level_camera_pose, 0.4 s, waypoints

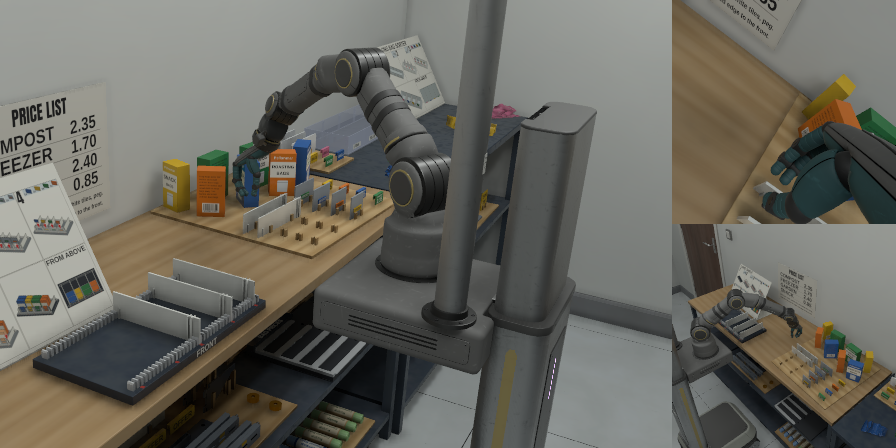R -165 636 1802, 10 97 -22, -81 21 55, 16, tips 10 23 104, 17 52 105, 3 52 105. Base. Camera 757, 2 36 93, 100 -6 0
R459659701510597478419521555016t500500500i500500500m500500500 B500500500

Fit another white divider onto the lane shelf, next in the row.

R478665723508600503413505549016i500501500m500501500
